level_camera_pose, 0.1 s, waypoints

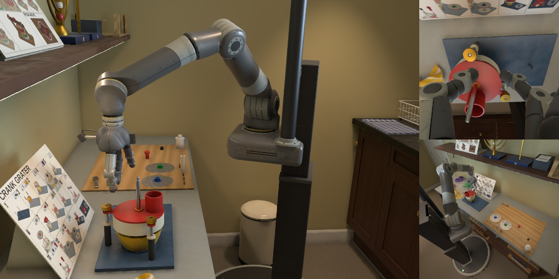R -274 465 1110, 0 100 -1, -1 1 100, 37, tips 0 -31 175, 30 124 157, 0 29 178, -30 123 159. Base. Camera 672, 1 28 96, 100 -3 0
R431616528500600499499501600037t500500500i500500500m500500500r500500500 B500500500

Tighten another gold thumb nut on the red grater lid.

R436614533500600500453500588036t500501500i500499501r500502498
